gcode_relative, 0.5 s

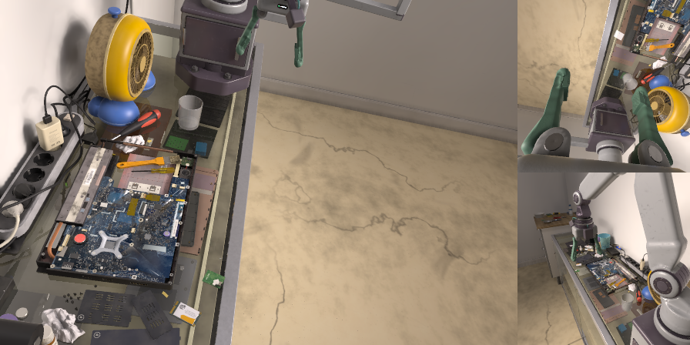R 358 124 301, 0 0 -100, 0 -100 0, 100. Camera 1096 66 708, -70 10 -70, -6 98 20

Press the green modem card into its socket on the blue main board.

G91 G1 X16.6 Y-0.8 Z-11.1 A-1.0 B-1.6 C8.0 S46.6
